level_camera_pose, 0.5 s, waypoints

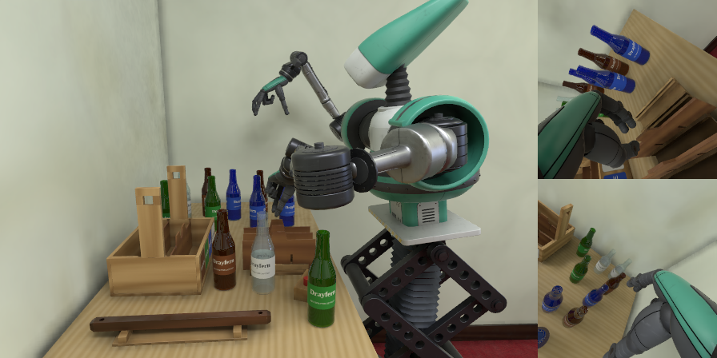R 8 38 1354, 0 100 0, -100 0 -3, 96, tips 15 -12 123, 23 106 124, 6 106 125, -10 40 66, -21 39 60. L 23 313 993, -35 94 -2, 4 0 -100, 18, tips 15 -31 124, 23 -63 126, 7 -63 126, -10 -40 66, -22 -39 60. Base. Camera 1238, 0 21 98, 100 1 0
R502510589500600500400500497096t500500500i500500500m500500500r500500500l500500500 L506578498465594498504500400018t500500500i500500500m500500500r500500500l500500500 B500500500

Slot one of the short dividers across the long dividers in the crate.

Ri499500500m499500500 L505586498466594499504501400010t500496500i501505500m499505500r500500499l501500499
